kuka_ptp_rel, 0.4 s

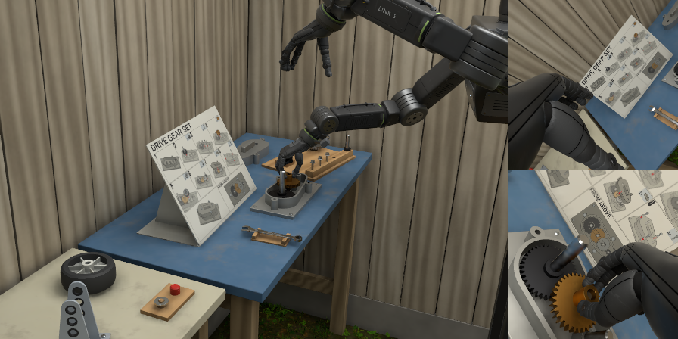R joints 35 17 -45 74 21 -55 22, 604 -92 82, 2 0 -100, 96 28 2, 15, tips 12 26 104, 20 53 105, 5 54 105, -8 36 47, -18 35 42. L joints 127 71 -105 101 103 -71 6, 512 320 503, 0 0 -100, -90 43 0, 81, tips 13 10 103, 18 -89 104, 3 -90 105, -11 -90 102, -24 -88 86. Torso joints 872. Base. Camera 357 1631 782, 19 -91 -37, -98 -21 2

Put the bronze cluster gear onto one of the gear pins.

R: PTP_REL {A1 3.08, A2 2.57, A3 -2.97, A4 -3.78, A5 16.65, A6 5.23, A7 -19.90}
R: GRIP(0.0)
